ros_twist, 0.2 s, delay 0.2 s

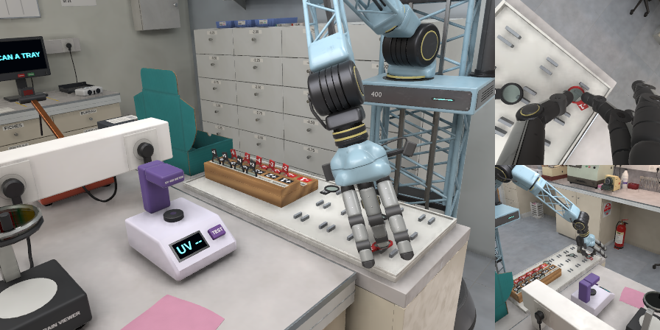R 796 226 45, 2 36 -93, 87 45 19, 13, tips 0 -20 176, 30 103 173, 0 17 178, -30 103 173. Camera 1427 468 430, -70 -62 -35, -65 76 -5

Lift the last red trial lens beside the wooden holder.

twist: {linear: {x: -0.004, y: -0.025, z: 0.040}, angular: {x: -0.01, y: -0.04, z: 0.04}}
gripper: {position: 0.000}
thumb: {thumb_x: 0.000, thumb_y: -0.012, thumb_z: 0.003}
index: {index_x: 0.000, index_y: 0.000, index_z: 0.000}
middle: {middle_x: 0.000, middle_y: 0.020, middle_z: 0.005}
ring: {ring_x: 0.000, ring_y: 0.003, ring_z: -0.005}
